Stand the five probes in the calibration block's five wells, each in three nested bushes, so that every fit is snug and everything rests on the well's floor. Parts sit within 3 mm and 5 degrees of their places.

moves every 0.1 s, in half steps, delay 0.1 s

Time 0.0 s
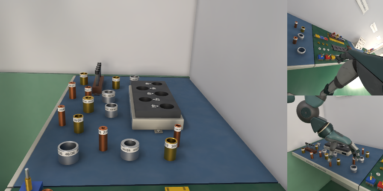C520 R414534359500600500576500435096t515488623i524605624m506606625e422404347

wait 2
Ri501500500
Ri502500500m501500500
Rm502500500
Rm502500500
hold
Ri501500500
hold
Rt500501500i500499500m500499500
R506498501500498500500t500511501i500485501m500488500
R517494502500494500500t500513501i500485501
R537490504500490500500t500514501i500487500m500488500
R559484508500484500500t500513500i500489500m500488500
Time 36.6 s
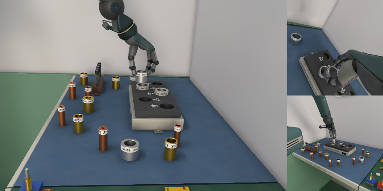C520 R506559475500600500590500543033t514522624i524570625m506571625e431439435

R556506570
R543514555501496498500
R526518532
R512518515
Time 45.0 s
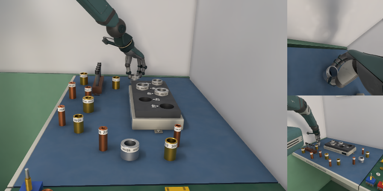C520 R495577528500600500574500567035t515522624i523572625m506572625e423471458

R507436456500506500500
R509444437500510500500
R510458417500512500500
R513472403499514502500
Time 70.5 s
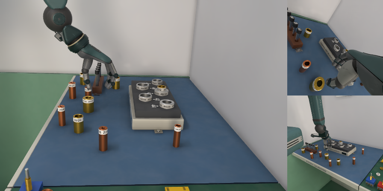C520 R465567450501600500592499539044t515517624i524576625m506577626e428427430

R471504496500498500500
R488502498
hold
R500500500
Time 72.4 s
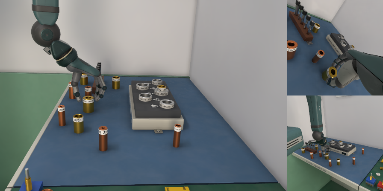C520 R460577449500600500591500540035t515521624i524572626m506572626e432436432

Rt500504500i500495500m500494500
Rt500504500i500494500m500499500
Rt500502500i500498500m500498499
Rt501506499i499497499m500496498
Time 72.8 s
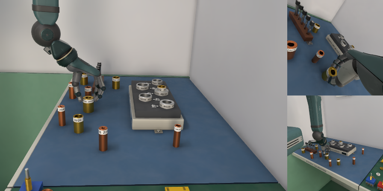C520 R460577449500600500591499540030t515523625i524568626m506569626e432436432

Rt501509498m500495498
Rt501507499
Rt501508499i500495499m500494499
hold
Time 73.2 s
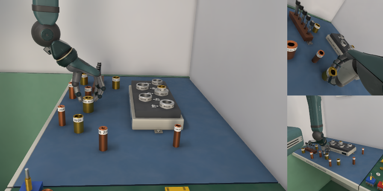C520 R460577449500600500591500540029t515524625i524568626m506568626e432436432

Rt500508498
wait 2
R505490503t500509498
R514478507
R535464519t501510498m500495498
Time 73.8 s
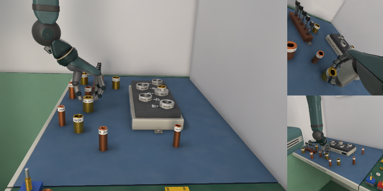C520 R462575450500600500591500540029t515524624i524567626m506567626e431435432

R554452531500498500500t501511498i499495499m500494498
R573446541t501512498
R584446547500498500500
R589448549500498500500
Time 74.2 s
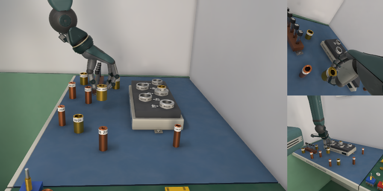C520 R475565458500600500591500542028t515524625i524567626m506567626e428428432

R591450550
R591450550
R587452549501498498500
R578466541
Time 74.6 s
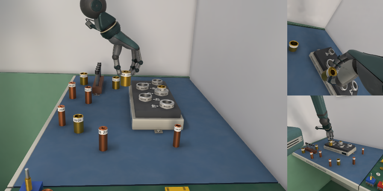C520 R494556468500600500590500543028t515524625i524567626m506567626e427428432

R565480535
R541498524
R520508513
R505508503
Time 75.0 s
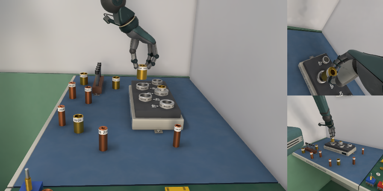C520 R504554474500600500590500543028t515524625i524567626m506567626e429433434

hold
hold
R500498500
hold
hold
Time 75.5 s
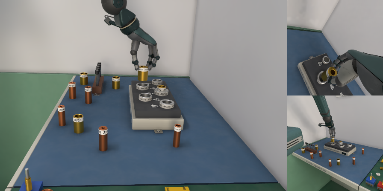C520 R504555474500600500590500543028t515524625i524567626m506567626e430434434

hold
R500508500
R501518498
R503522499
R502518501
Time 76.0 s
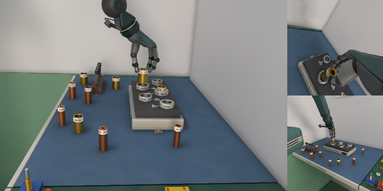C520 R504558474500600500590500543028t515524625i524567626m506567626e431436434

R500514500
R498510499
hold
hold
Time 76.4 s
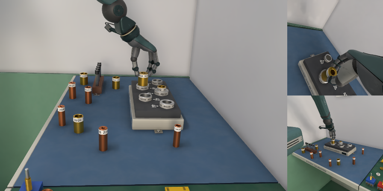C520 R504561474500600500590500543028t515524625i524567626m506567626e431438435

R500498500
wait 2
R498506499
R498514499
R500526500
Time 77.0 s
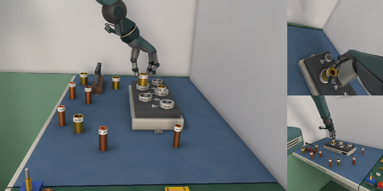C520 R504563474500600500590500543028t515524625i524567626m506567626e432440435

R500530500
R500526500
R500518500t501509498i499496499m500495498
Rt500503500i500499500m500498500
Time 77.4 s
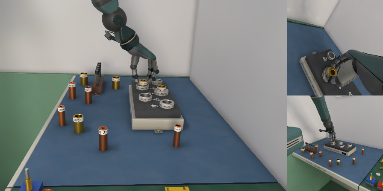C520 R504568474500600500590500543028t515524625i524567626m506567626e433444436

Rt500499500i500501500m500501500
Rt500497500i500503500m500504500
Rt500495500i500505500m500506500
Rt500495500i500506500m500508500
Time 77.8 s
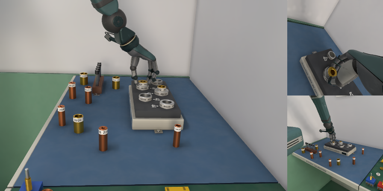C520 R504568474501600500590499543035t515520625i524570626m506571626e433444436

Rt500498500m500505500
Rt500501499m500501499
Ri500500499
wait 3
R500490500
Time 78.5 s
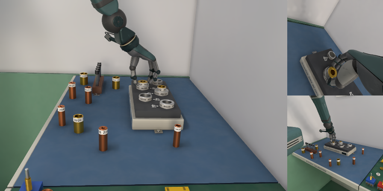C520 R504568474500600500590500543039t515520624i524574625m506574625e433444436

R498478504
R486466518500496500500
R470464536499492502500
R455478560500486500500
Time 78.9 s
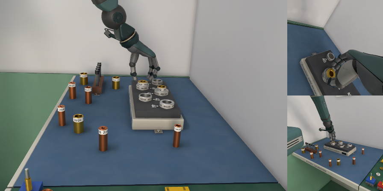C520 R503563476500600500589499545039t515520624i524574625m506574625e431439437

R445498575500484500500
R438512583500482500500
R436518586499482502500
R436520586500480500500
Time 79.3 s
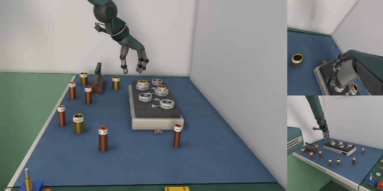C520 R491563491500600500584500555039t515520624i524574625m506574625e426439445

R439520581500482500500
R447516569500486500500
R457512556500488500500
R470508539500492500500
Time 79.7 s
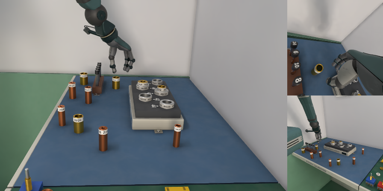C520 R479567507500600500576500565039t515520624i524574625m506574625e421442453

R482504526500496500500
R491502513
hold
R497500501500500500500
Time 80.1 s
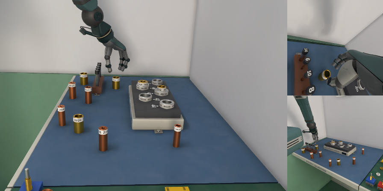C520 R476568511500600500574500567039t515520624i524574625m506574625e420443455

hold
R500500500
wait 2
R502508501
R504518502
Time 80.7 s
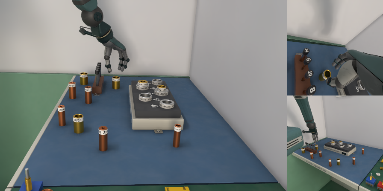C520 R476568511500600500574500567039t515520624i524574625m506574625e420443455

R504532502
R502540501
R500536500
R500524500
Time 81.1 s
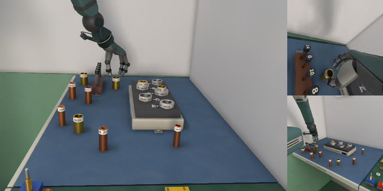C520 R476575511500600500574500567039t515520624i524574625m506574625e421450456

hold
R500504500
hold
R500500500t500504500i500496500m500495500
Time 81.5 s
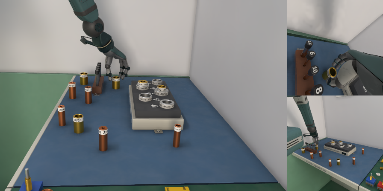C520 R477577512500600500574500567039t515520624i524574625m506574625e422451457

hold
Rm500495500
Rt500503500i500496500m500495500
Rt500503500m500495500
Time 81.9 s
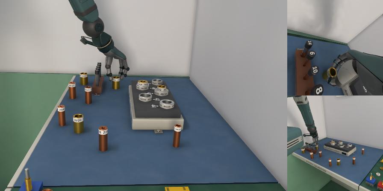C520 R477577512500600500574500567031t515523624i524570625m506569625e422451457

Rt500503500i500497500m500495500
Rt499500500i500497500m500501500
Rt500499500i500497500
Ri500496500
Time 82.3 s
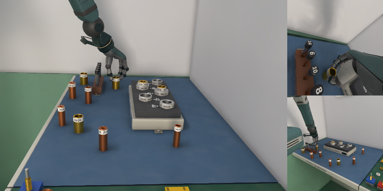C520 R477577512500600500574500567028t515524624i524566625m506567626e422451457

Rt500503499i499501500m500497499
Rt500508499i499499500m500495499
Rt500506499i499500499m500496499
Ri500498499
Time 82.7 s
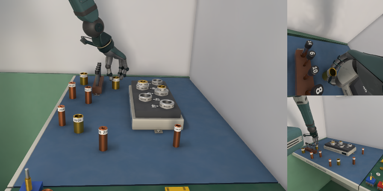C520 R477577512500600500574500567026t515525624i524566625m506566625e422451457

Rt500505499
Rt500506499i500497500m500497499
Rm500496499
Rt500507499
R500494500t500508499m500495499
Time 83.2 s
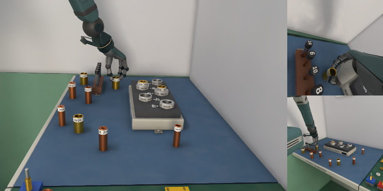C520 R477577512500600500574500567025t515525624i524566625m506566625e422451457

R500484500i499497499
R504468497t500508498i499496499
R510448494501502498500m500495498
R520436488500504500500t500509498
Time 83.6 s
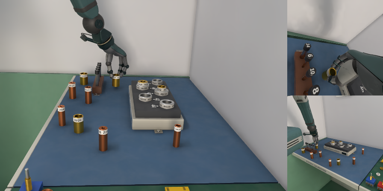C520 R477571511500600500575500567025t515525624i524566625m506565626e421446455

R534432482500506500500t500510498m500494498
R553442472500510500500
R571456460500512500500
R581472454500514500500
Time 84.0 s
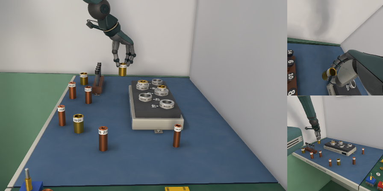C520 R487559506500600500579500562025t515526624i524566625m506565626e422439450

R590480450500516500500
R591488448500516500500
R591490448500514500500
R580492452500512500500
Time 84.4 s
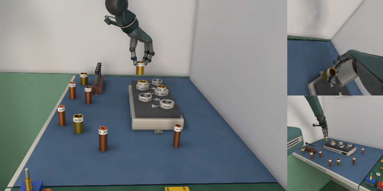C520 R506556496500600500585500553025t515526624i524566625m506565626e429443443

R566490460500510500500
R549492472501508498500
R533496481
R517498489500502500500
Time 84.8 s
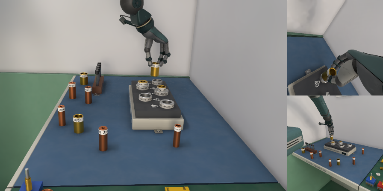C520 R517555490500600500588500548025t515526624i524566625m506565626e432448440

R508498493500502500500
R502498496
hold
hold
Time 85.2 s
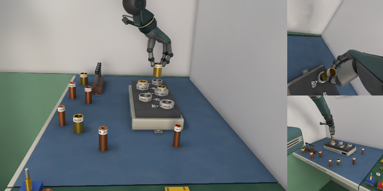C520 R518555489500600500588500547025t515526624i524566625m506565626e433448439

hold
R502508501
R502518501
R502522501
R502518501
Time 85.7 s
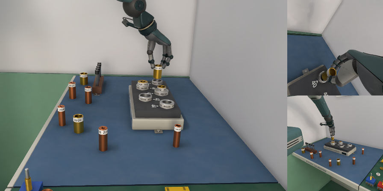C520 R518558489500600500588500547025t515526624i524566625m506565626e433451440

R500514500
R498512499
R500506500
hold
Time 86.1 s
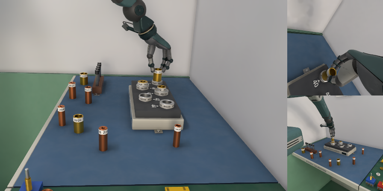C520 R518561489500600500588500547025t515526624i524566625m506565626e434453440

hold
hold
R500506500
R500516500
R500526500
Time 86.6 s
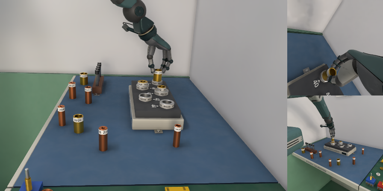C520 R518562489500600500588500547025t515526624i524566625m506565626e434454440

R500532500
R498528499
R498520499t499507498i500497499m500495498
R500508500t500502500i500499500m500498500
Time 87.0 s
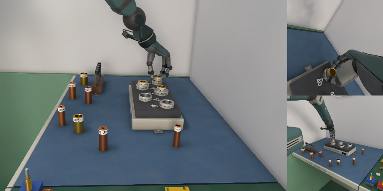C520 R518568489500600500588500547025t515526624i524566625m506565626e434459440

Rt500499500i500501500m500501500
Rt500497500i500504500m500503500
Rt500496500i500505500m500505500
hold
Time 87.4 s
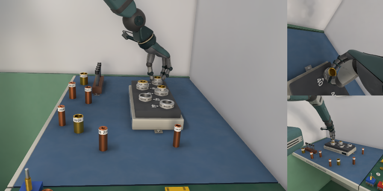C520 R518568489500600500588500547031t515522624i524569625m507568626e435459440

Rt500499500m500504500
Ri500501500
Ri500501500
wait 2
R500488500
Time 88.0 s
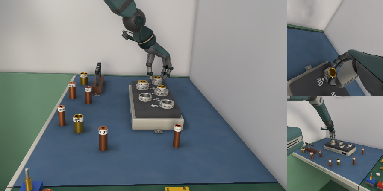C520 R518568489500600500588500547036t515521624i524572625m507572626e435459440

R495474502t500497500i500504500m500503499
R474464511500496500500
R448462522500492500500
R422474531500488500500m500501500
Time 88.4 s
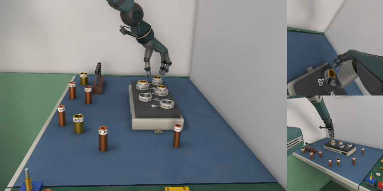C520 R513562491500600500587500549041t515519624i524575625m507575625e432450441

R404488540500486500500
R395498544500484500500
R393500545499484502500
R393500545499484502500
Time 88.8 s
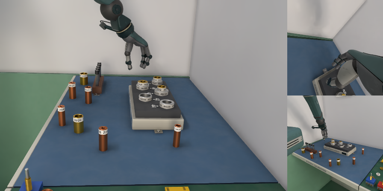C520 R492560500501600500581499558042t515518624i524576625m507575625e425440447

R393500545499484502500
R393500545499482502500
R392500547500482500500
R392500547500480500500
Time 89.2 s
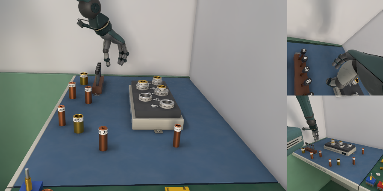C520 R470560508501600500573500568042t515518624i524576625m507575625e416434453

R393500545500480500500
R395500544499480502500
R400502544499482502500
R418518536500484500500
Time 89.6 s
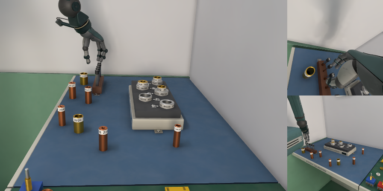C520 R449561517500600500562500578042t515518624i524576625m507575625e407430460

R442536524500488500500
R470538514
R487528507
R496514503
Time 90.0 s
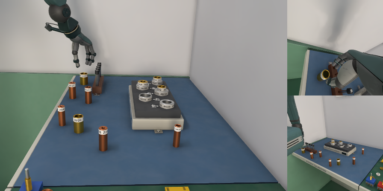C520 R441567520500600500558500581042t515518624i524576625m507575625e405435464

hold
hold
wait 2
R500508500
R501518503
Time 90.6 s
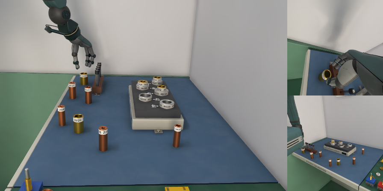C520 R441568520500600500558500581042t515518624i524576625m507575625e405436464

R501534503
R503540504
R502536501
R502522501
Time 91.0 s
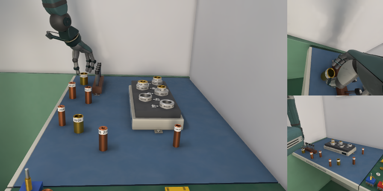C520 R441576521500600500558500581042t515518624i524576625m507575625e407442466

R500510500
hold
hold
Rt500505500i500495500m500496500
hold
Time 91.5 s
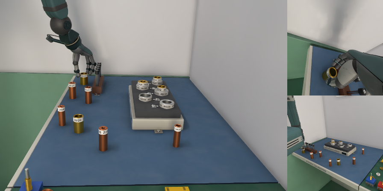C520 R441577521500600500558500581040t515519624i524574625m507574625e407443467

Rt500505500i500495500m500496500
Rt500504500i500495500m500496500
Rt500504500i500495500m500496500
Rt500504500i500495500m500496500
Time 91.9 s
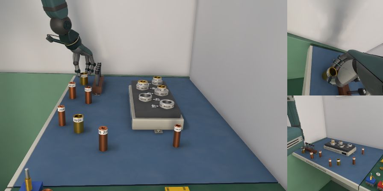C520 R441577521500600500558500581029t515524625i524568626m507569625e407443467

Rt500499500i499500500m500496500
Rt500504499i499498499m500499500
Rt501509498i499496499m500498499
Rt501511498
Rm500497499
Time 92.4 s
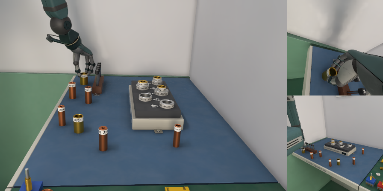C520 R441577521500600500558500581027t515525624i523567625m507568625e407443467

Ri500494499m500496499
hold
Rt500510498
hold
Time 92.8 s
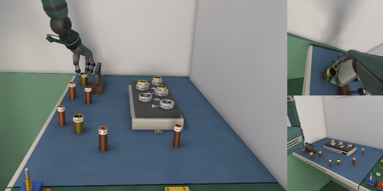C520 R441577521500600500558500581027t515526624i524567626m507568625e407443467

hold
R500490500
R501476498t501511497m499495498
R502454496
